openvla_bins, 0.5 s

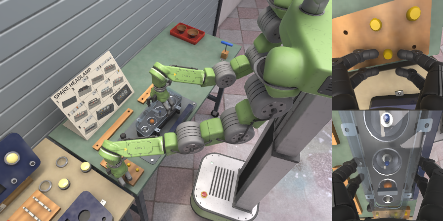R -30 -14 1264, -1 62 79, 83 44 -34, 100, tips 18 -58 147, 18 58 147, -18 55 147, -18 -56 147. L -212 308 1128, 0 61 79, 68 58 -45, 30, tips 19 23 131, 18 -23 131, -18 -23 130, -18 23 131. Base. Camera 1094, 0 -61 -79

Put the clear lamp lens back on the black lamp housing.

128 138 141 128 128 128 171 128 128 128 128 128 128 128 128 128 128 128 128 128 128 128 128 128 128 62 128 128 128 128 128 128 128 128 128 128 128 128 128 128 128
